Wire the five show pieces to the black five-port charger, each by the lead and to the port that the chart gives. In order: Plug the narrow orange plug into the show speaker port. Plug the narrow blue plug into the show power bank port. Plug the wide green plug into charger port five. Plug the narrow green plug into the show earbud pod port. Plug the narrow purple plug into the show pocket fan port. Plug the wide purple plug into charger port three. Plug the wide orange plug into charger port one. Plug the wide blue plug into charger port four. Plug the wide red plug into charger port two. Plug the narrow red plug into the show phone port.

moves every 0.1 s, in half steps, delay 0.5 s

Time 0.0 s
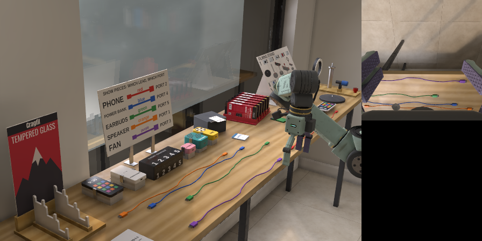C521 R590655569499600500441500419120e600629652

hold
B501502500
B502506500
B504512500
B506518500
B508523500
B510529500
B512534500
B513537500
B514540500
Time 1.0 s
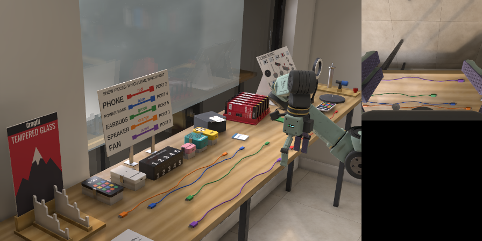C521 R588654568499600500441499419120e598629650

B514541500
B515542500
B515543500
B515543500
B514541500
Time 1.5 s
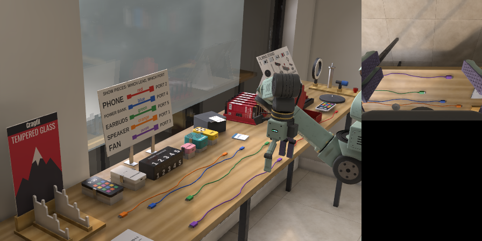C521 R571655556499600500441499419120e581629639

B513539500
B512535500
B511532500
B509527500
B508522500
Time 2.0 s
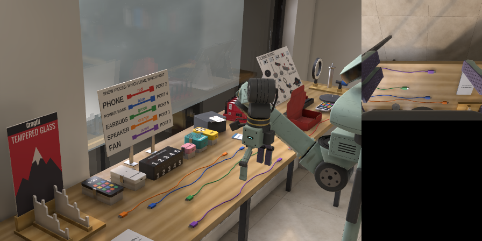C521 R551655543499600500441500419120e561629626

B506516500
B504510500
hold
hold
hold
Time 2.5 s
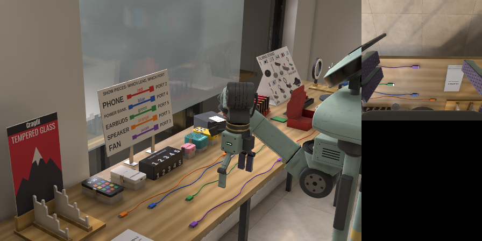C521 R537655534499600500441500419120e547629616

hold
hold
hold
hold
hold
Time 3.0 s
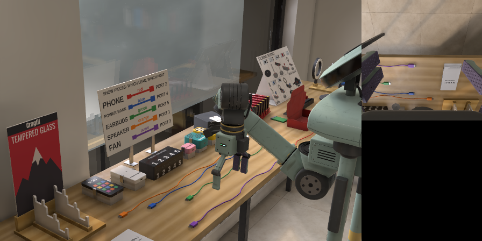C521 R535654532499600500441499419120e545629615

R502502498498500498500
R503504495495502497500
R505504493495502495500e503500508
R507506491493504491500e508498511
R508508489488504490500e508500515
R510510486484506486500e507504519
R511508482482508485500e507506521
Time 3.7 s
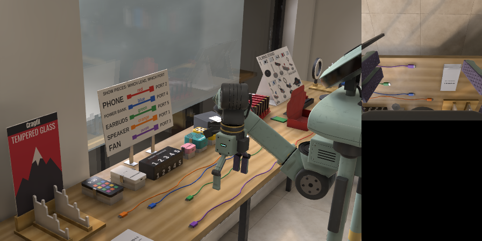C521 R535655532500600499441499419120e545630615

R513506478479512481500e510506525
R513504476477512479500e512506527
R512500472472516476500e515506530
R510494470470518474500e517508534
R505488467466522473500e519508536
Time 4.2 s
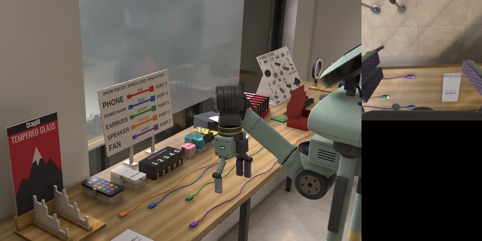C521 R538657528510599487437496423120e547630619

R501480465463526471500e520510539
R493472465461532467500e522512541
R481462468458536466500e527512543
R468454472456540464500e531512544
R450446479454546462500e533514546
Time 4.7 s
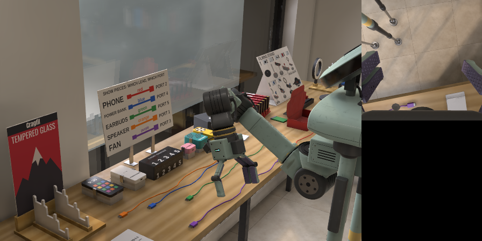C521 R541656521526588461425493435120e551631626

R435442487454550462500e535514545
R420434496451554459500e537516545
R415430503449554457500e533520542
R416424508447552453500e524526537
R425422509443546446500e513536532
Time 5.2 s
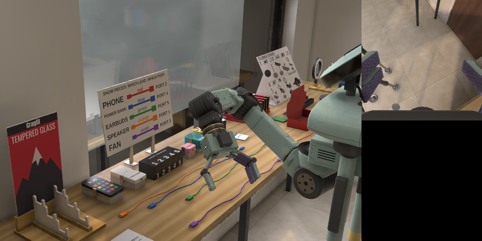C521 R534646513529558424406501465120e558633637

R436426505442540440500e500544524
R444440502446536435500e487552518
R446460506451532430500e480556515
R449488508459528425500e477560511
R451520509468526418500
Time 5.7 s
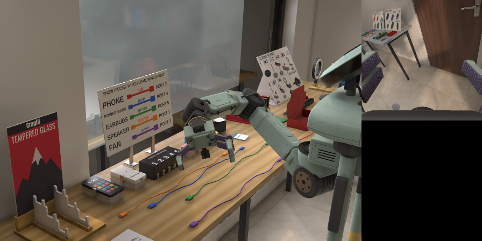C521 R514627513501509400407535502120e565638646

R456554506477524412500
R472586504487520411500e474568502
R492614499499518411500e476568504
R508632501514514419500e482552499
R510632515533516438500e490526498
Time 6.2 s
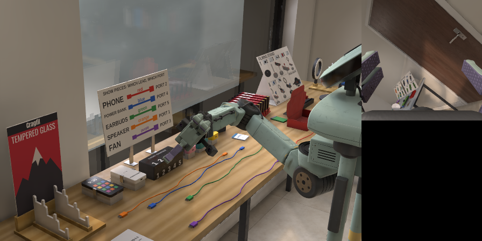C521 R499620515467481407449586500120e561651650

R498612539554516468500e500492498
R476586568574516497500e508460497
R456558598589512515500e514440496
R454530614594506522500e517428491
R463510621596500520500e519426489
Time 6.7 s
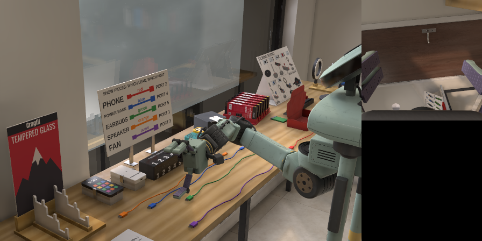C521 R497649517449517416520598507120e556666650

R476496625595496512500e520424485
R490490637593494502500e528422486
R504500665591500484500e543420490
R517528710575520462500e565424502
R522548731542548455500e582444518
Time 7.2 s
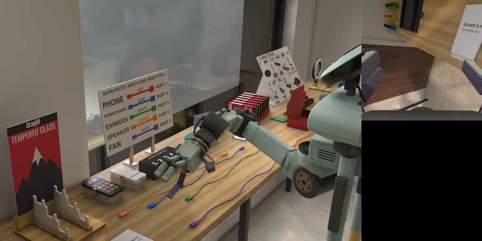C521 R489664538439560448516574565120e559656650

R524550729511572462500e587468529
R529534708490582475500e583488530
R537516697484584486500e584498532
R548506687482582490500e583502530
R561502677483580492500e580504524
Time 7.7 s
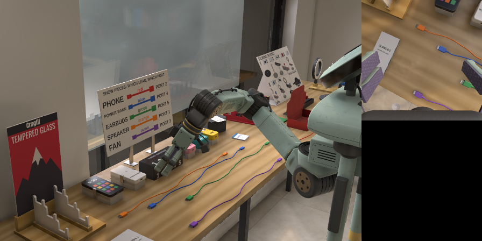C521 R491669588455589510530505595120e574635651

R571504663483578494500e580506520
R577502650483574496500e577508517
R583502635485568496500e572506511
R584504619487562496500e566506506
R587504608488560498500e565504502
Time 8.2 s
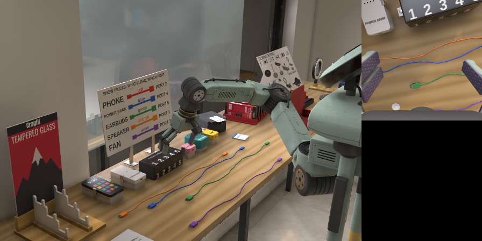C521 R502674638482596519586506551120e596635659

R583502593490554498500e559506501
R581502581490550498500e553504500
R577504569491544497500e548504497
R572504560491538497500e544504495
R562502547492532499500e536504497
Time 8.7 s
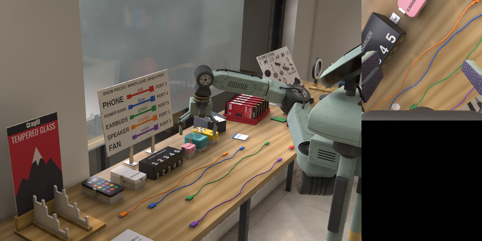C521 R524675672494599511600506492120e615638662

R557500540494530499500
R547502531496524499500
R536502523496518499500
R524500515498512498500
R516500510498508498500
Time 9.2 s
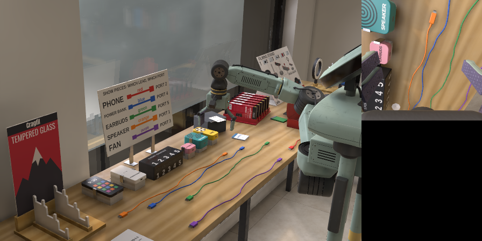C521 R543675690499600503589503455120e627639661

R507500505
hold
hold
R498514500502500500483
R496530501502500500460
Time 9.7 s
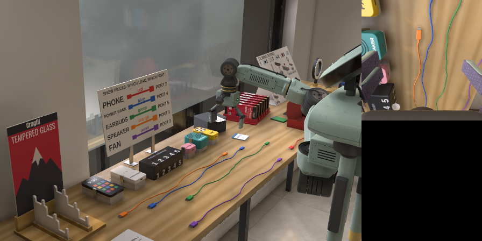C521 R552675695500600500581500442120e632640661

R494550503500502500460e507516505
R494562503500502500460
R494566503500502500460
R492560503500502502460
R494550503500502502460
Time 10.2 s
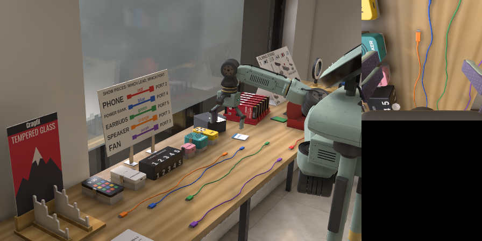C521 R552679696500600500581500441116e632641661

R496534503500502500460
R498516502500502500460
R500504500500500500461
hold
R500500500
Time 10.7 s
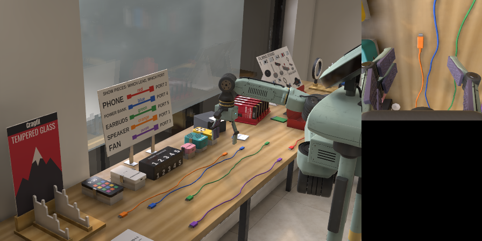C521 R550694696500600500580500440073e634648664

hold
hold
R500512500e502498500
R500526502500502500500
R500540502
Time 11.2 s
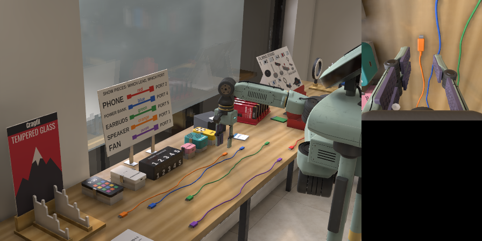C521 R550696697500600500580500439032e634649664

R500546502500502500500
R500540500
R500528500
R500514500
hold
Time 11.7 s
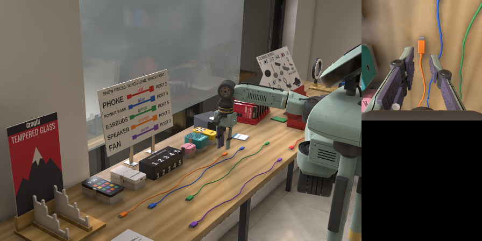C521 R550701697500600500579500439025e634651665

R500500500
R500500500500500500475
hold
hold
hold
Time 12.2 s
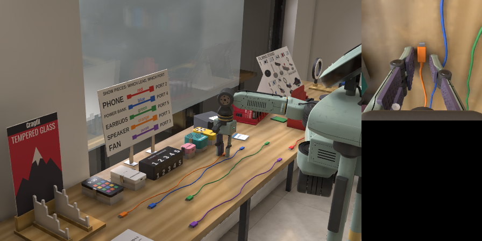C521 R550708697500600500579500438025e635654666

hold
hold
hold
hold
hold
hold
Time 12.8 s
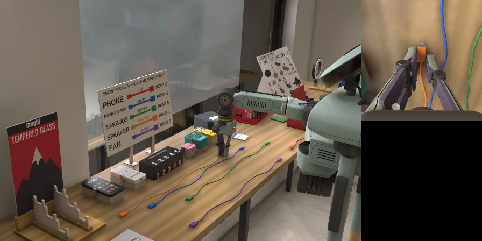C521 R550708697500600500579500438013e635654666

R500484500
R500466500e495480495
R498448500500494500500e493472493
R496442501500486500500e491474493
R494456501500476500500e490484498
R494480501500468500500e490498501
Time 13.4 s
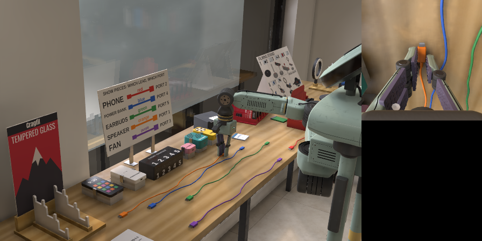C521 R550707697500600500579500438012e635654665

R492492503500462500500e492504503
R492494503500462500500
R492494501500462500500
R494496501500462500500
R494494503500462500500
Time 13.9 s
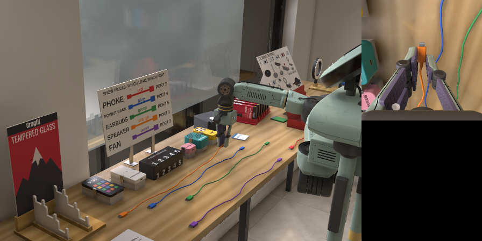C521 R549696697500600500586500449012e632649664

R492494503500464500500
R492494501500462500500e490500501
R492494501502462498500
R494494503502464500500
R494494503500462500500
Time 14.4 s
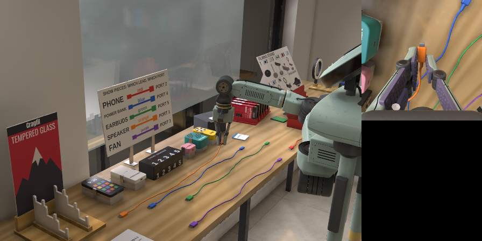C521 R548694698500600500598500478012e631651665

R494494503500462500500
R492494501500464500500
R492494501500464500500e490498501
R492494503500462500500e488498502
R492494503500462500500e490500501
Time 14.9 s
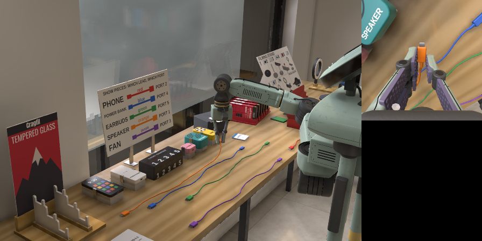C521 R546693698500600501599500516012e628652666

R492496501500464500500e490500501
R494494501500462500500
R494494501500462500500
R492494503500462500500
R490500503502466500500
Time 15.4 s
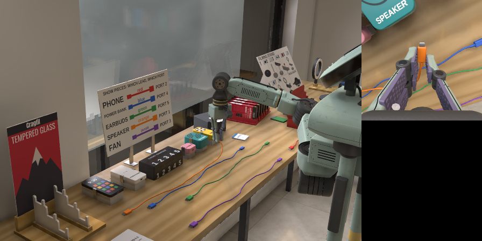C521 R544691699500600500587500548012e625653667

R487520506502472500500
R483542511500480500500
R483546511
R489532508e494508503
R496518503e500500500
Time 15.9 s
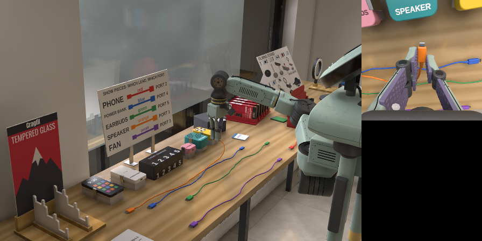C521 R542689699500600500566500575012e623654668

hold
R500500500500500500500
hold
R498500502
R495502507500498500500
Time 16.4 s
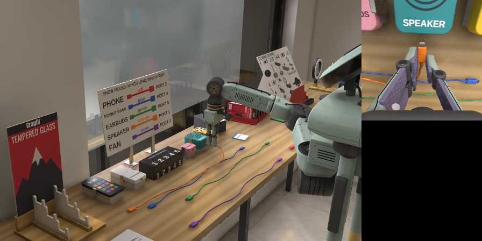C521 R539698702500600500557500582012e620658669

R489502510
R487500510
R487500510
R489500510
R487500508
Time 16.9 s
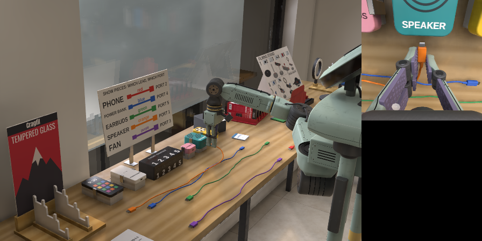C521 R538698702500600500557500582012e620658669

R485500510
R484500513
hold
hold
R493500505
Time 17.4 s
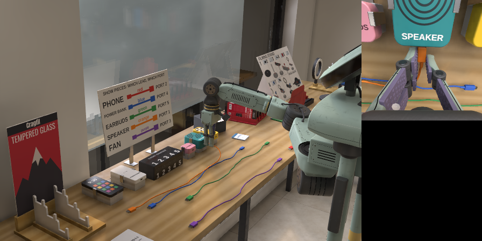C521 R536699704501600500556500583012e616658669

R496500503
R498500500
R500500500
R502500500
hold
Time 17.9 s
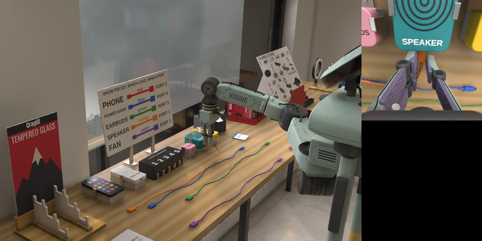C521 R535699705501600499556500583012e614658669

hold
hold
R500500500500498500512
hold
hold
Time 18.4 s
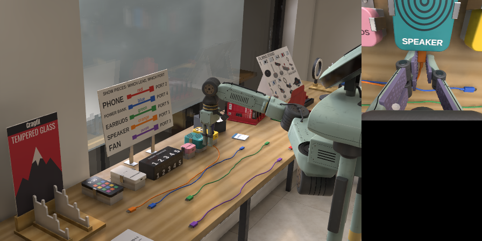C521 R535699705500600500556500583012e616659669

hold
hold
hold
hold
hold
R502482498
